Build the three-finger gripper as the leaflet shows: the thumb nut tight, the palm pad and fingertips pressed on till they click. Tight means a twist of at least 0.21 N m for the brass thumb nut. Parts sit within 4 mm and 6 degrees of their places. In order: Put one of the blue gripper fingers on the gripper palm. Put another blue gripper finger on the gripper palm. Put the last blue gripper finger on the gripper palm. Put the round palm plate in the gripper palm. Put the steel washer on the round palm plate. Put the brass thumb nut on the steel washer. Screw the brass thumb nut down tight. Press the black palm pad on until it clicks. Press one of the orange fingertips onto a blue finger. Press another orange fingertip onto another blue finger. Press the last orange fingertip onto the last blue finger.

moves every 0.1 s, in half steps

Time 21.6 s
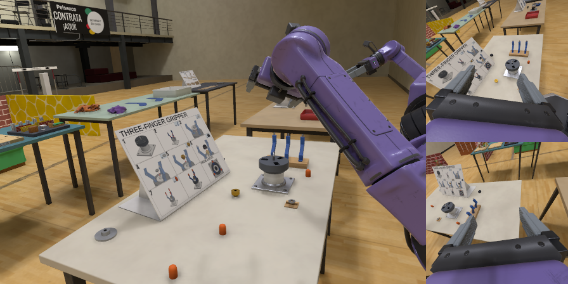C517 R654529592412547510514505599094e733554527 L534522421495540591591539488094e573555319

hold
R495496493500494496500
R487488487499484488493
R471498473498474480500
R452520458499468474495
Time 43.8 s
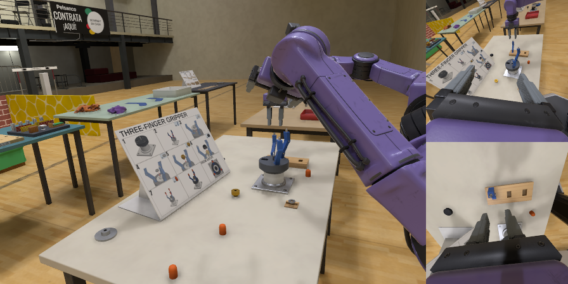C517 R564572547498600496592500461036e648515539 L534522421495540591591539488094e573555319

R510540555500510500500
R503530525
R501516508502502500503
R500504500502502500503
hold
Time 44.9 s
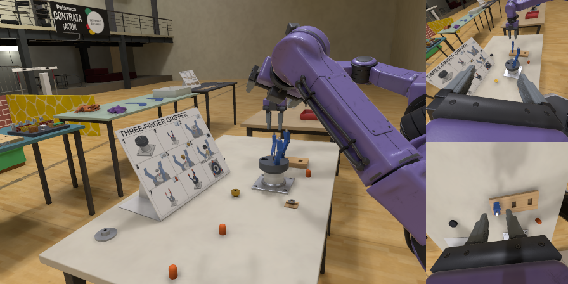C517 R565578554498600496590500457039e648519540 L534522421495540591591539488094e573555319

R500550500498500500500
R498554500
R498546498
R500536498
R500522498
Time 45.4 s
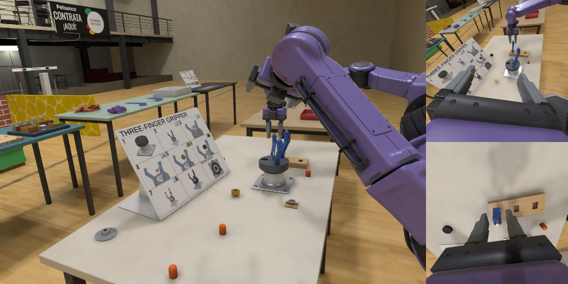C517 R565589554498600495590499457039e648523541 L534522421495540591591539488094e573555319

R500514500
hold
hold
hold
R500500500500500500461
hold
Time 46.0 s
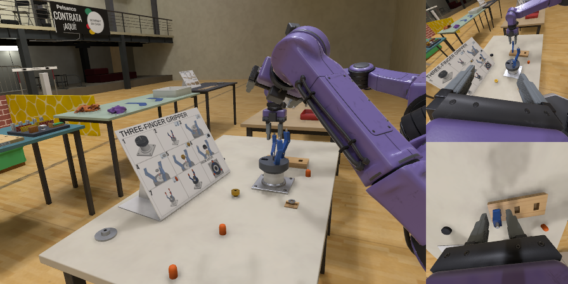C517 R565590554498600496590500457039e647524541 L534522421495540591591539488094e573555319

hold
hold
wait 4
R502484500
R502466500500498500500
R500444498500484500500
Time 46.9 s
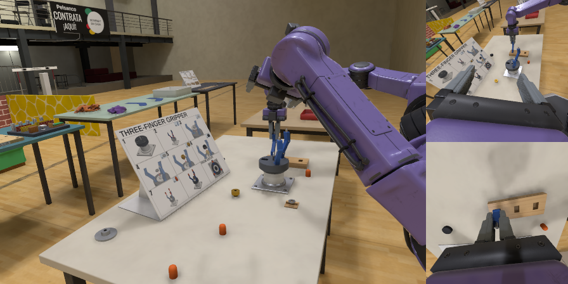C517 R565588554498600495590500457015e648523541 L534522421495540591591539488094e573555319

R497430492502468500500
R484432464502450500500
R471440436502440500500
R457452413502432498500
R453458400502430498500
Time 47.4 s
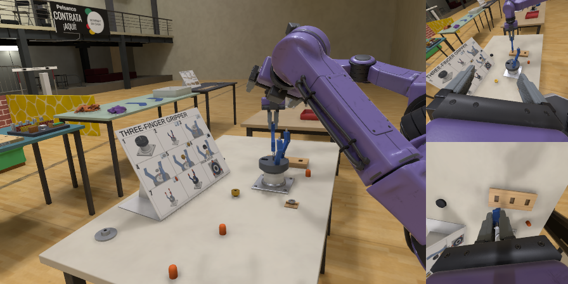C517 R561575545500600496600500491015e644516537 L534522421495540591591539488094e573555319

R449462396502428500500
R449464394502428502500
R449464394502428502500
R449464394502428502500
R450464392502428502500
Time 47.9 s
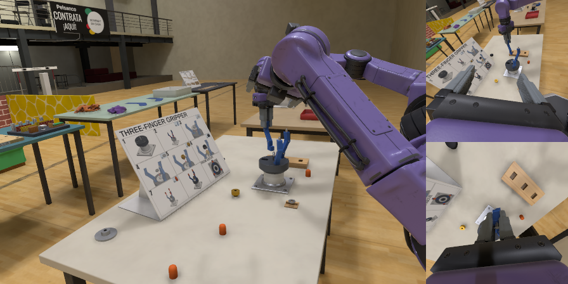C517 R550567522501600498590500545015e633512526 L534522421495540591591539488094e573555319

R449464394502428502500
R449466394502430502500
R451470400502432502500
R462490421502440502500
R474508447500450502500
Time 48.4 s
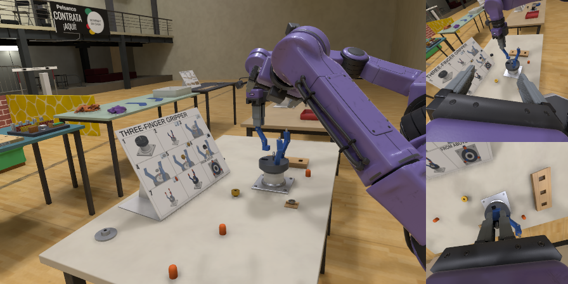C517 R539560500500600500555500583015e622510510 L534522421495540591591539488094e573555319

R489516475500468502500
hold
hold
R500500500
hold
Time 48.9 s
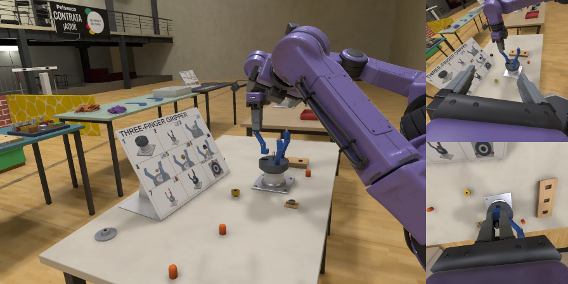C517 R537562497499600500543500590015e621511509 L534522421495540591591539488094e573555319

hold
hold
hold
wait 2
R500512500
R502524502
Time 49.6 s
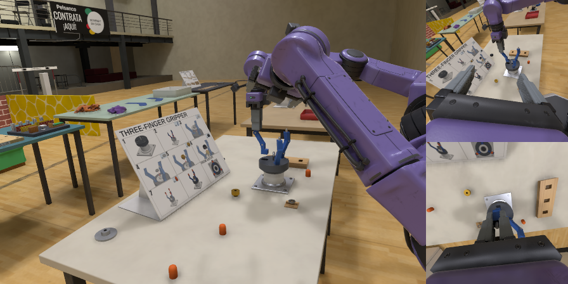C517 R537562497499600500543500590015e621512509 L534522421495540591591539488094e573555319

R502530502
R502526502
R500522500
R500516500
R500510500
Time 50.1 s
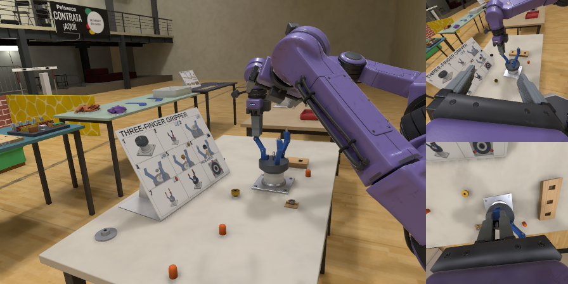C517 R537568497499600500543500590015e621514510 L534522421495540591591539488094e573555319

hold
hold
hold
R500508500
R500516500
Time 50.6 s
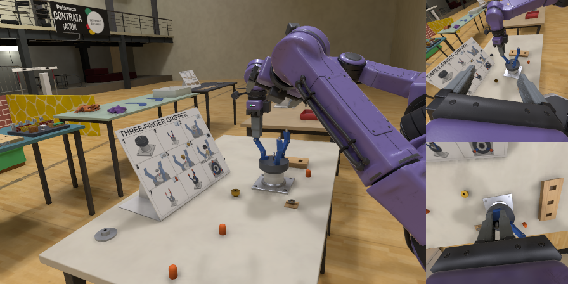C517 R537569497499600500543500590015e621514511 L534522421495540591591539488094e573555319

R500520500
R500516500
R500510500
hold
hold
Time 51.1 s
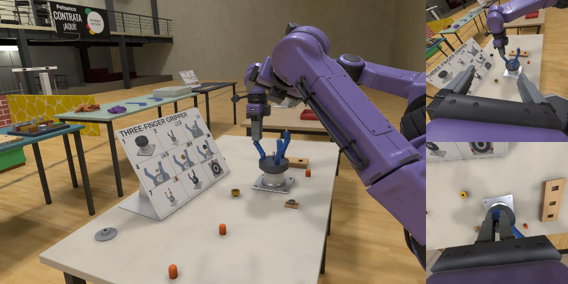C517 R537572497499600500543500590015e620516511 L534522421495540591591539488094e573555319

R502500500500500500515
hold
hold
R500500500
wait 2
R500480500
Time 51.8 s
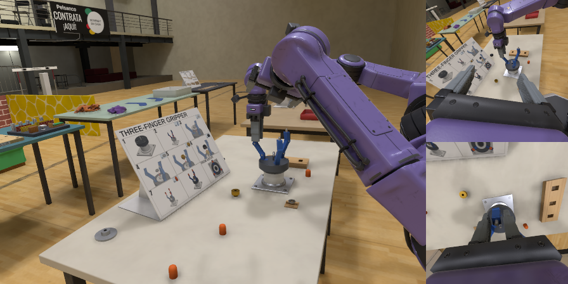C517 R537572497500600500543500590030e621516511 L534522421495540591591539488094e573555319

R502458500500500500506
R510430503503500510500
R524418505504500521520
R547414509507500531500
R571420514508500537517
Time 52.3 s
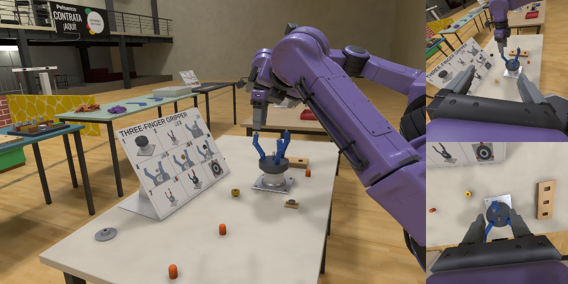C517 R541559498490599502543502590054e628507517 L534522421495540592591539488094e573555319

R585424514508500539500
R591426512507498541516
R589428512508498539500
R585432514508500537507
R569444510505500531500
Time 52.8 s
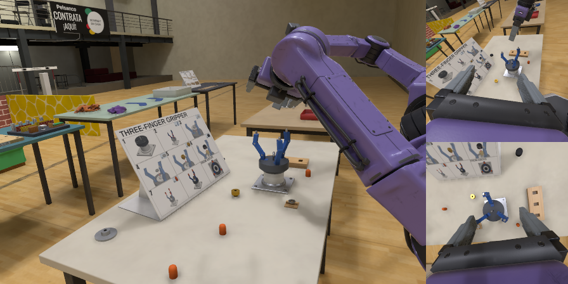C517 R557544501463592508541509591094e655500535 L534522421495540592591539488094e573556319

R551460508504500523500
R530478505
hold
R502498500500500500500
hold
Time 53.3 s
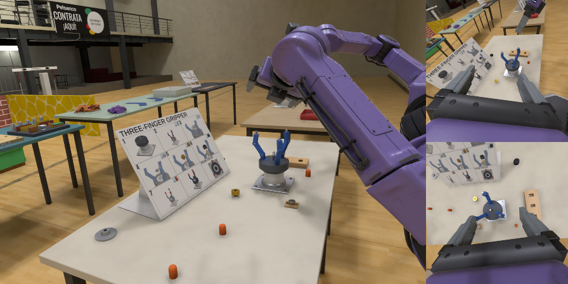C517 R566537502451587510540512591094e665500539 L534522421495540591591539488094e573555319

hold
L502498500
R500492500e500488498 L500490500e500490500
R500476500e500474498 L500476500e500476500
R500456500e500458498 L500458500e498460500
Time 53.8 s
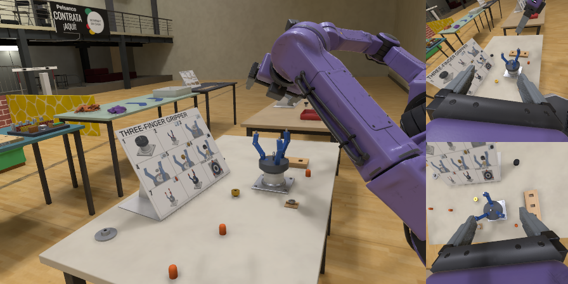C517 R566536502451587510540512591094e665498539 L534520421495540591591539488094e572554319

R502442500e500448498 L502442500e496448502
R502438500e500444498 L502438500e496442502
R500442500e500446500 L500442500e498444500
R500448500e500448500 L500448500e500448500
R498450500e500448500 L500450500e500450500
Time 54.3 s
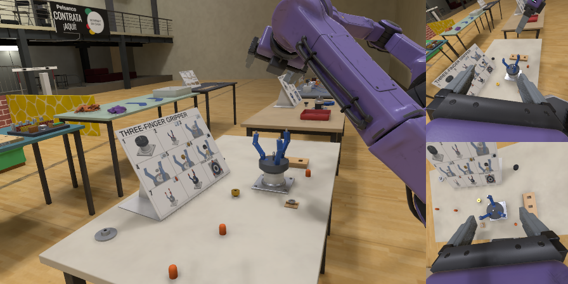C517 R566522502451587510540512591094e665487538 L534507421495540591591539488094e572542320

R500450500e500448500 L500450500e500450500
R500452500e500450500 L500454500e502452500
R502464500e500456504 L500464500e508458499
hold
hold
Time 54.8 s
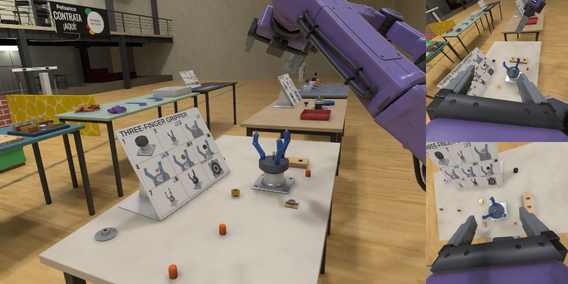C517 R566514502451587510540512591094e665477539 L534499421495540591591539488094e573533319

hold
hold
hold
hold
B502500500
B509500502
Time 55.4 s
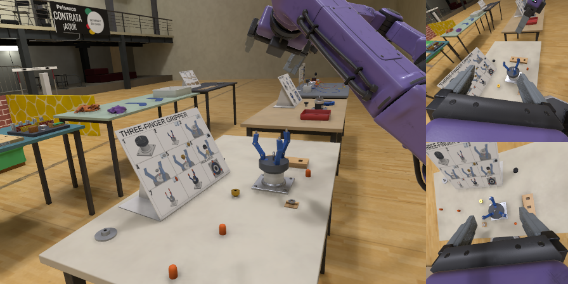C517 R566515502451587510540512591094e665477539 L534499421495540591591539488094e573533320

B521500506
B535500510
B547501512
B555501514
B561501515
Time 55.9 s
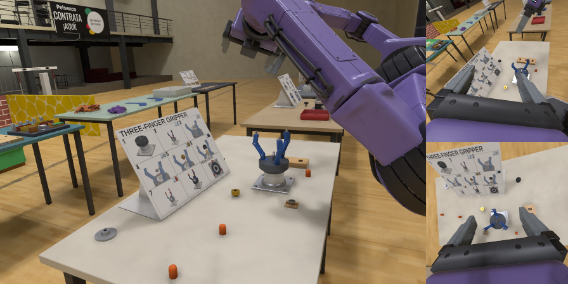C517 R547515511451587508536512592094e644477551 L518499428492540591592539491094e561533328

B563501516
B562501516
B557501515
B550501513
B540500510
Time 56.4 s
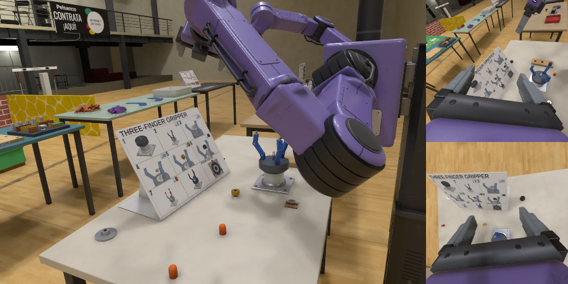C517 R516515523451587505531512594094e611477569 L492499439487540591592538496094e541533341

B527500506
B513500503
hold
hold
hold
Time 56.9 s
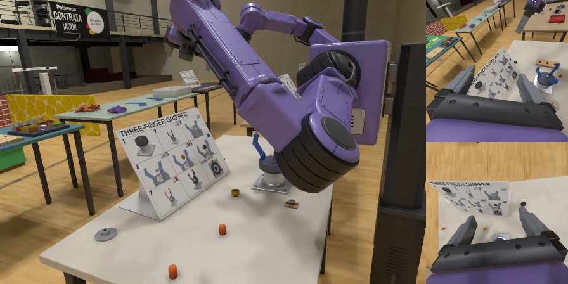C517 R510514525450587505530512595094e604477573 L487499441486540590592539497094e536533345

hold
hold
hold
hold
L491518495494496499500
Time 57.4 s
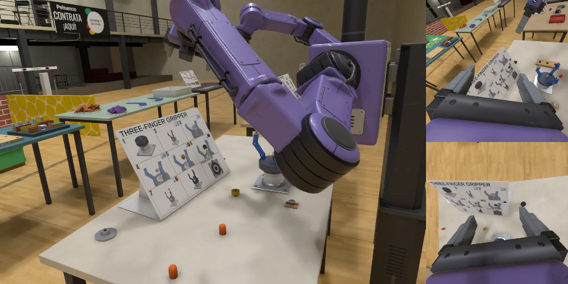C517 R510515525450587505530512595094e604477573 L486499442486540590592539497094e536533345

L473542493486490498493
L449572488478482496500
L437590487473476493493
L430602482469474490500
L430608480467472490495
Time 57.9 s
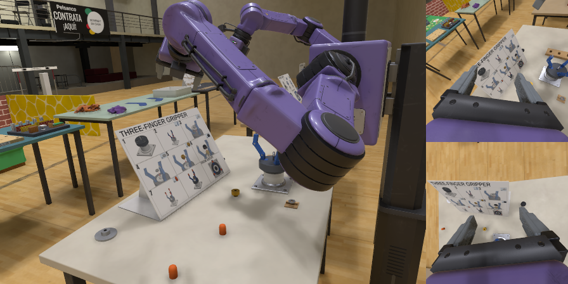C517 R510515525450587505530512595094e604477573 L476514439477554581594535503083e536531344

L428610478467472488500
L428612480465470488496
L426610480465470486500
L428610478468470484495
L430608478470472483500
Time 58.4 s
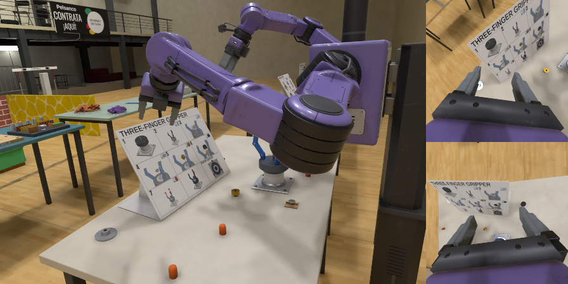C517 R510515525450587505530512595094e604477573 L462535435469573561595529514069e532524344

L430608478470472483495
L430608478470472481500
L430608478470470481496
L432608478472470479500
L434608479472472479495
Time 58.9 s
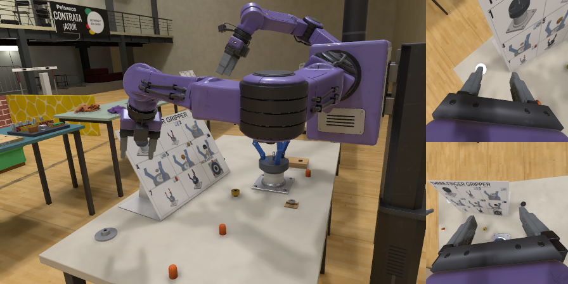C517 R510515525450587505530512595094e604477573 L445561430471589535594518530060e520515351

L434606479474472477500
L434606479475472475496
L434604479477470475500
L436604479477470475496e424492600
L436602481479472473500e429512611
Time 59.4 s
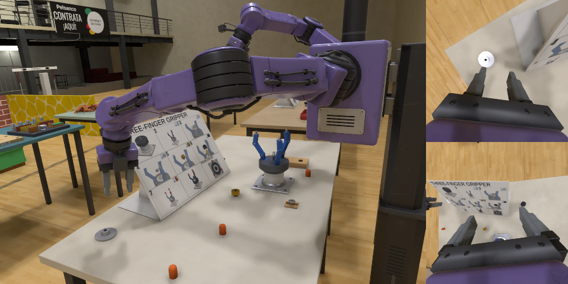C517 R510515525450587505530512595094e604477572 L431584425485598512588508547047e503507368

L441600483481474474500
L459584489484478478500
L476566495490482485500
L492538499495490491500
hold
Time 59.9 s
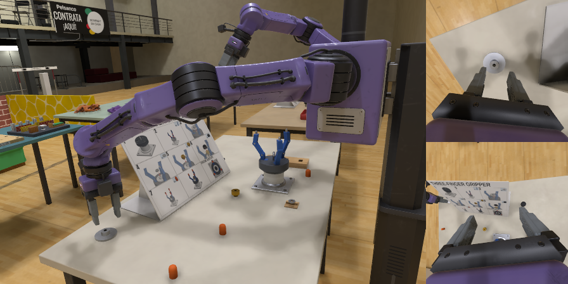C517 R510515526450587505530512595094e604477573 L423602423500600500580500560047e493514388

hold
L500500500
hold
hold
hold
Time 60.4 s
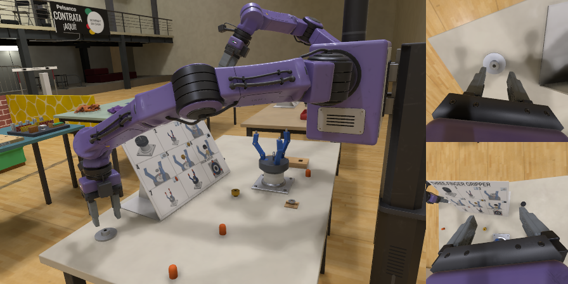C517 R510515525450587505530512595094e604477573 L423602423500600500580500560047e493514389

hold
L490516501
L482534500
L482546500498500500500
L488544501
L496532502
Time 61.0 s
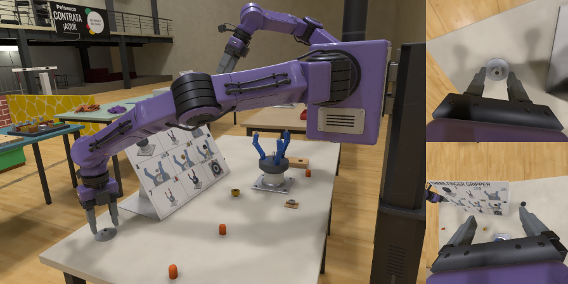C517 R510515525450587505530512595094e604477573 L420609423500600500580500560047e491519394

L500520500
L500508500
hold
hold
hold
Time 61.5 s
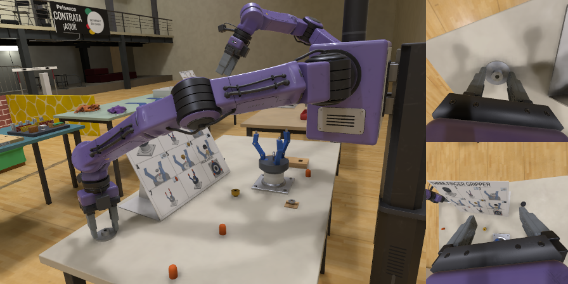C517 R510515525450587505530512595094e604477573 L420611423500600500580500560047e491521396

L500500500500500500460
L500500500500500500460
L500500500500500500467
hold
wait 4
L500476500
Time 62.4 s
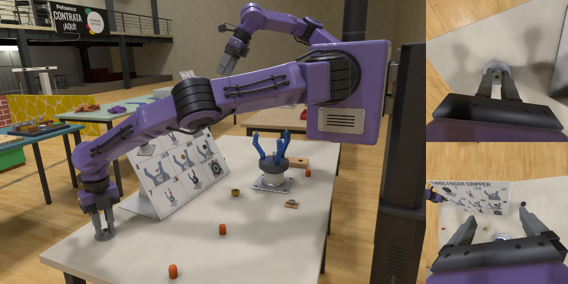C517 R510515525450587505530512595094e604477573 L420611423500600500580500560022e491521396

L500450500
L502412500
L508388501
L526378501
L550384502
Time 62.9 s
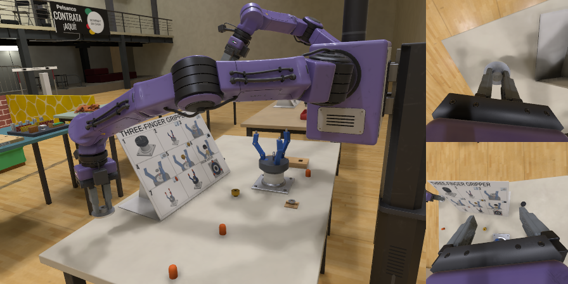C517 R510515525450587505530512595094e604477573 L422591423499600500580501560022e493510388

L582406503
L608430506
L626454508
L634468511
L637476519
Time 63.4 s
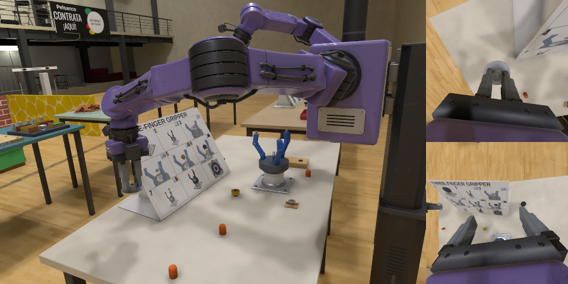C517 R510515525450587505530512595094e604477573 L446578425499600500580501560022e503503368

L636478529
L632478539
L628480546
L625480556
L622480562
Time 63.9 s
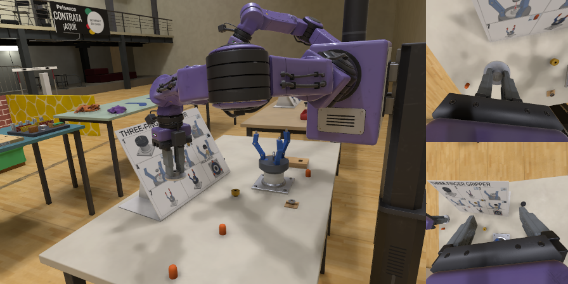C517 R510515525450587505530512595094e604477573 L474573434499600500580501560022e510506359

L621478568
L619478572
L616478575
L614480577
L612480581
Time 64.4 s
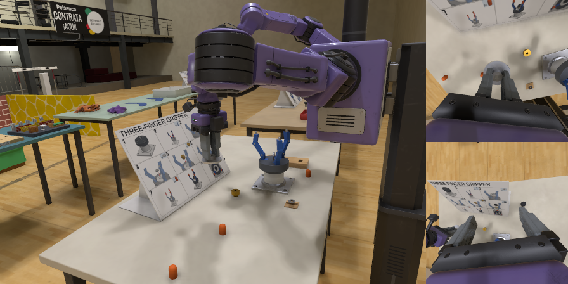C517 R510515525450587505530512595094e604477573 L499569450499600499580501560022e505500366

L610480583e456462584
L610480583
L609480585502498498500
L611480585
L611480585
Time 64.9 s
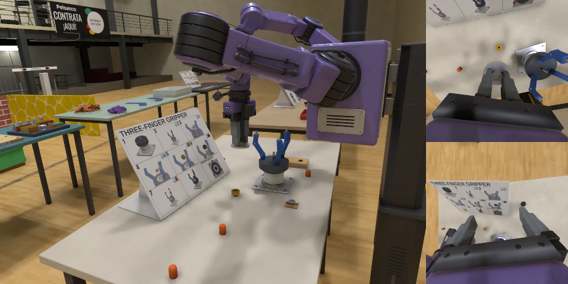C517 R510515525450587505530512595094e604477572 L522564468499600499579501561022e497491388

L611480585
L609482585
L607490584
L604506580
L587538568
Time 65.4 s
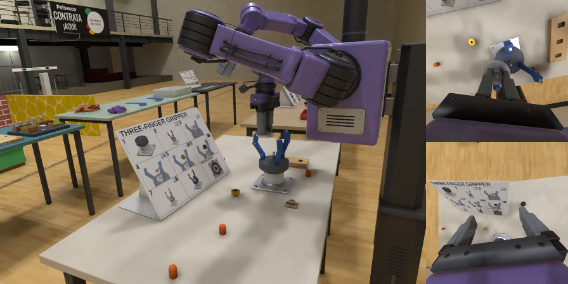C517 R510515525450587505530512595094e604477572 L542562484499600499579501561022e495486418

L567566552
L541576531
L521568514
L508544505
L504522500
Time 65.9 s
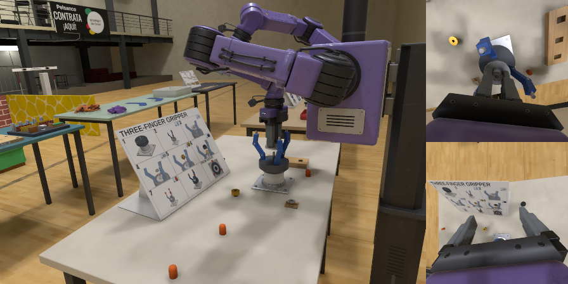C517 R510515525450587505530512595094e604477572 L551575491500600500579501561022e497493433

hold
hold
hold
hold
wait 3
L498508500498500500500
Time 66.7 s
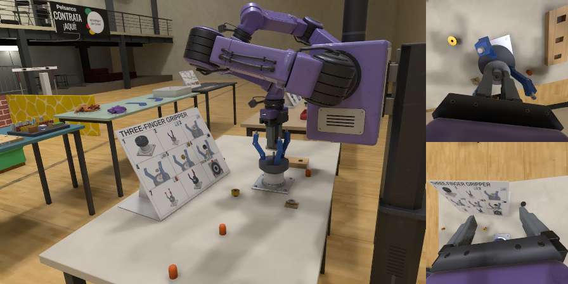C517 R510515525450587505530512595094e604477572 L551576491500600500579500561022e497493433

L498518500
L498520500
L498518500
L500514498
L500512498
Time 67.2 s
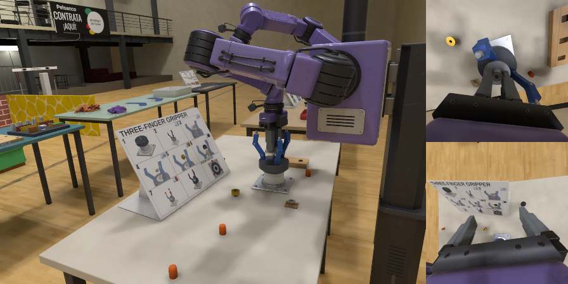C517 R510515525450587505530512595094e604477572 L551580491500600499579501561022e496495434

hold
L500504500
hold
hold
hold
L500514500
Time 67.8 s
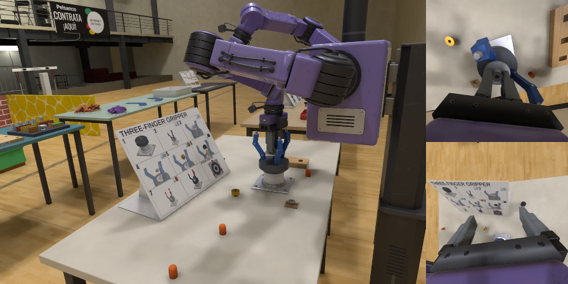C517 R510515525450587505530512595094e604477573 L551581491500600499579501561022e496496435

L500528500
L500538500
L500534500
L500524500
hold
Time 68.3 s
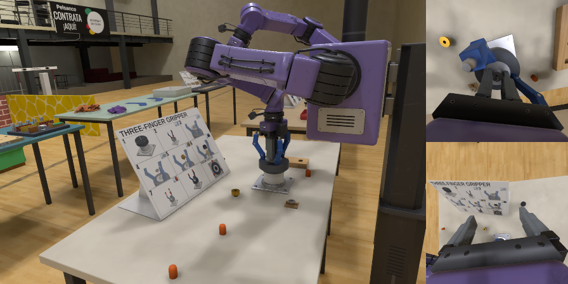C517 R510515525450587505530512595094e604477572 L551587491500600499579501561022e496499437

hold
hold
L500502498500500500510
L500502498500500500509
hold
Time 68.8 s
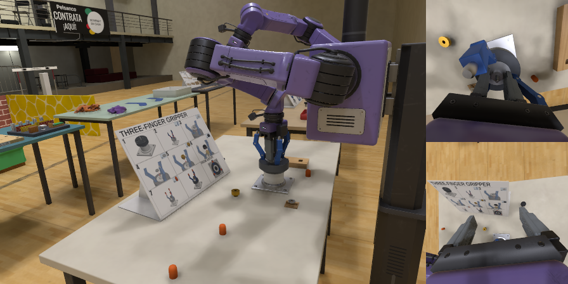C517 R510515525450587505530512595094e604477573 L551588491500600499579501561031e496499437

hold
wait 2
L500478502
L500452502
L500418502
L498396500500500500506
